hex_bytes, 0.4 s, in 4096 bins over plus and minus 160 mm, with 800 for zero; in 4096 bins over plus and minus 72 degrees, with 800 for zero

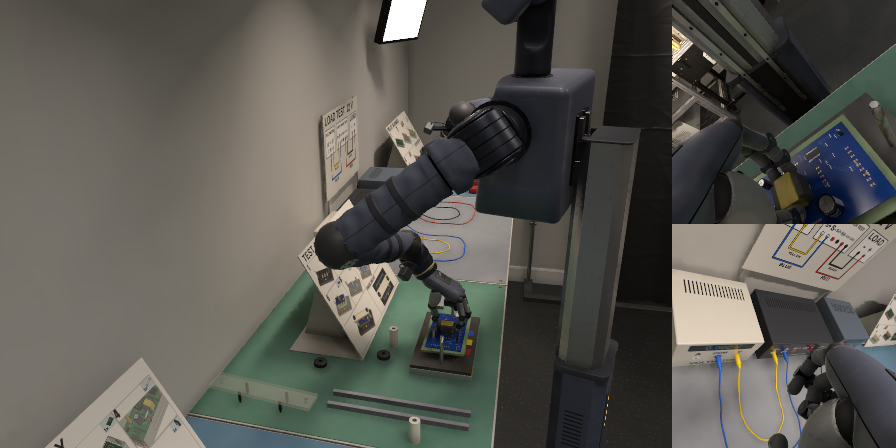R 270 509 1692, -1 100 0, -49 -1 87, 24, tips 16 20 106, 16 74 107, 6 43 74, -10 40 66, -21 39 59. L 238 752 1234, 0 100 1, -95 0 32, 25, tips 15 -28 124, 23 -68 125, 6 -68 125, -10 -43 56, -22 -42 51. Base. Camera 822, -2 36 93, 100 5 0

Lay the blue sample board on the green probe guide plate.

800800800800800800C038008008008008008008008008008008008008008008008007FF817800800800B7E7FA8DB83680878A8157FC786824800800800800800800800800800
